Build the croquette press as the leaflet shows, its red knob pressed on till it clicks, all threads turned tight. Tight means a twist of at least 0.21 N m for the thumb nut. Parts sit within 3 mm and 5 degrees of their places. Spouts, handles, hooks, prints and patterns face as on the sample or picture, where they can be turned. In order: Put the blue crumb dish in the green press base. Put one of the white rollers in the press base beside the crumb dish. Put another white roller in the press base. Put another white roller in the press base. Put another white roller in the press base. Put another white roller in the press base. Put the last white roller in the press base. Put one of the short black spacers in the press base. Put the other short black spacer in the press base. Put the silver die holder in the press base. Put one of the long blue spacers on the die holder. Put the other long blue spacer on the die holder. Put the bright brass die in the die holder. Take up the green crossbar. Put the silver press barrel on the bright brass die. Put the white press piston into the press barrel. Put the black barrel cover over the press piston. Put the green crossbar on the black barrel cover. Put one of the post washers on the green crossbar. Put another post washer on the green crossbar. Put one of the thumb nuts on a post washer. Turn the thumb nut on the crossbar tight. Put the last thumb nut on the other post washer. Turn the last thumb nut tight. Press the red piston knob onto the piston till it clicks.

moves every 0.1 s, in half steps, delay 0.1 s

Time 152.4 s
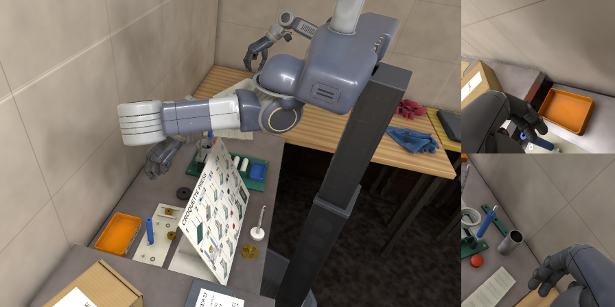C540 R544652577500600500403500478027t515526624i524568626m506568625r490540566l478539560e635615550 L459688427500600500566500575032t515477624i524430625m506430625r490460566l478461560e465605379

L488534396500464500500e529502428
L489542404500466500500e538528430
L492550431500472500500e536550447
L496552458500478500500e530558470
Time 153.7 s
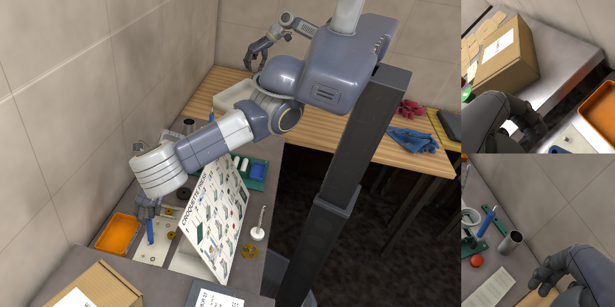C540 R544652577500600500403500478027t515526624i524568626m506568625r490540566l478539560e635615550 L456702405500600500540500591032t515477624i524430625m506430625r490460566l478461560e475616362

L503522500e507526504
L503546500e517552501
L501552498e523558501
L500546497e523552501
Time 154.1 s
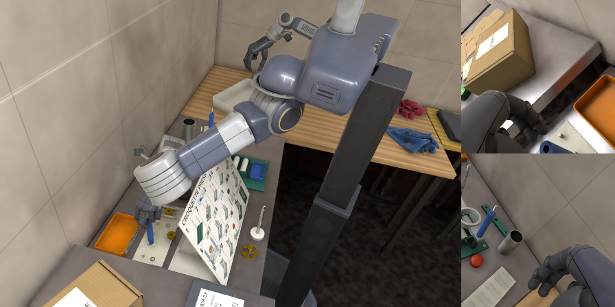C540 R544652577500600500403500478027t515526624i524568626m506568625r490540566l478539560e635615550 L456711405500600500541500591032t515477624i524430625m506430625r490460566l478461560e478624362

L501534498e515534504
L501524498
L501512498
hold
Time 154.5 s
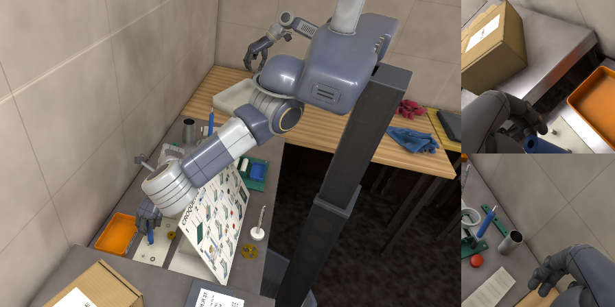C540 R544652577500600500403500478027t515526624i524568626m506568625r490540566l478539560e635615550 L456716405500600500541500591032t515477624i524430625m506430625r490460566l478461560e481629363

hold
Lt500497500i500504500m501503500
Lt500489500i500512500m501511500
Lm500511500
Lt500492500i500506499m500505500
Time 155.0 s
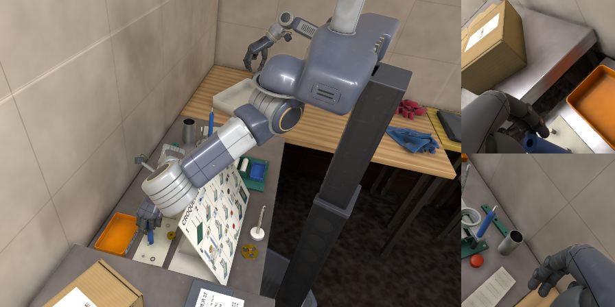C540 R544652577500600500403500478027t515526624i524568626m506568625r490540566l478539560e635615550 L457716405500600500541500591015t515469624i524439626m507439625r490460566l478461560e481629363

Lt500502500
Lt501493497i499505498m500503498r500500499l501500499
Lt502484494i498510497m499508496r500500497l501500497
Lt503477491i497512496m499511495
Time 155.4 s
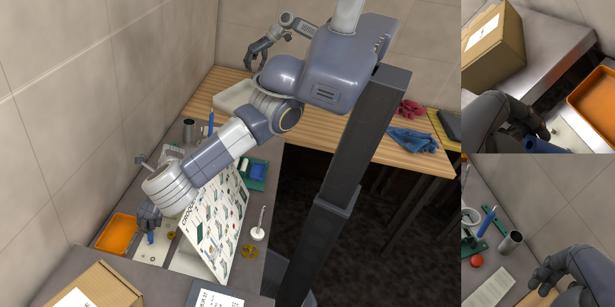C540 R544652577500600500403500478027t515526624i524568626m506568625r490540566l478539560e635615550 L457716405500600500541500591011t515467623i524441625m506440624r490460564l479461558e481629363

Lr500500497l501499497
Li498512496r500500497l501499497
L501496498
L501486498t502480493r500500497l500500498
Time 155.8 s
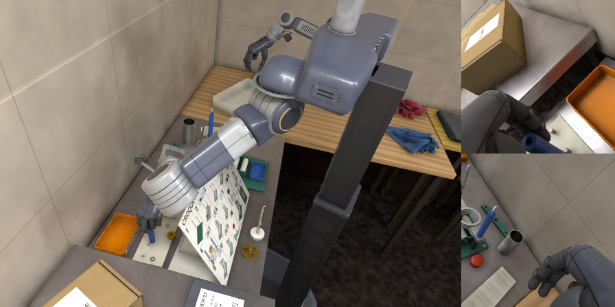C540 R544652577500600500403500478027t515526624i524568626m506568625r490540566l478539560e635615550 L457715405500600500541500591010t515466623i524441625m506441624r490460561l479460555e481629363

L501474498l500500498
L501468498r500499497l500500498
L500468497
L501480498
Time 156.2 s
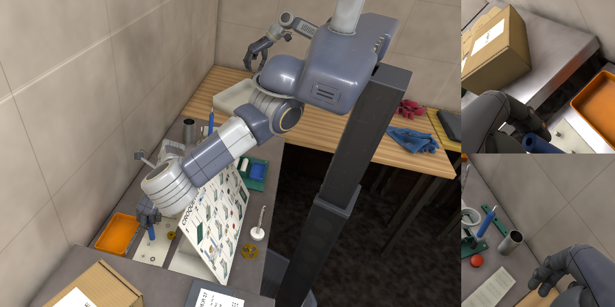C540 R544652577500600500403500478027t515526624i524568626m506568625r490540566l478539560e635615550 L456709405500600500541500591010t514466623i524442625m506441624r490460558l479460552e481626361

Lr500499499l500499499
hold
hold
L500468503500510500500t504480492i497512495r499499499l500499499e491474495
L499434507499522502500e486454491
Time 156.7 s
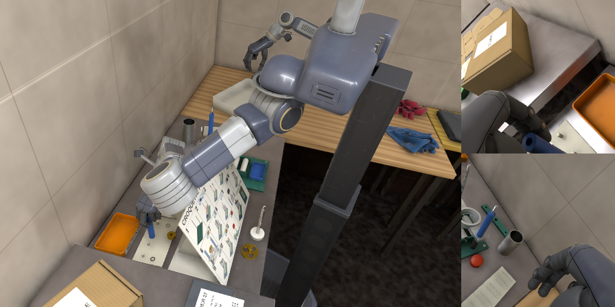C540 R544652577500600500403500478027t515526624i524568626m506568625r490540566l478539560e635615550 L457708405500600500541500591010t514466623i524442625m506441624r490459557l478459551e480624360

L497414516499530502500e485444490
L496408530500534500500e483444499
L494410547500534500500e477448512
L492418559499536502500e471452525
